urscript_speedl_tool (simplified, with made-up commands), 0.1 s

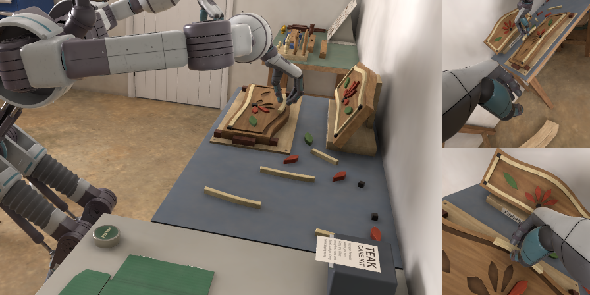R 258 535 1518, 2 100 5, 99 -1 -15, 9, tips 21 42 153, 34 72 155, 9 72 155. L -21 434 1972, 0 100 0, -79 0 61, 19, tips 21 -38 154, 34 -77 155, 9 -77 155. Camera 609, 3 44 90, 100 -6 0

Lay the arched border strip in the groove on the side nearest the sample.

right: speedl(in_tool([0.000, 0.000, 0.000, 0.00, 0.00, 0.00]), a=5)
right: rq_move(255)
right: set_thumb([0.000, 0.000, 0.000])
right: set_index([0.000, 0.000, 0.000])
right: set_middle([0.000, 0.000, 0.000])
left: speedl(in_tool([0.000, 0.000, 0.000, 0.00, 0.00, 0.00]), a=5)
left: rq_move(214)
left: set_thumb([0.000, 0.000, 0.000])
left: set_index([0.000, 0.000, 0.000])
left: set_middle([0.000, 0.000, 0.000])
